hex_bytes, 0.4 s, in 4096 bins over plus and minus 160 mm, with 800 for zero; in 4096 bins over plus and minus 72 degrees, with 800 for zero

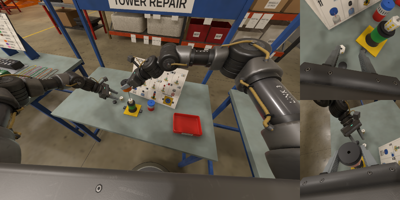R -137 382 422, -74 65 21, 27 -1 96, 55. L -255 575 503, 66 73 18, 26 0 -97, 50. Base. Camera 665, 0 78 63, 100 0 0

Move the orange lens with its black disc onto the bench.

6DD4016F0800800800963B49ABB69F8008008008B1800800800
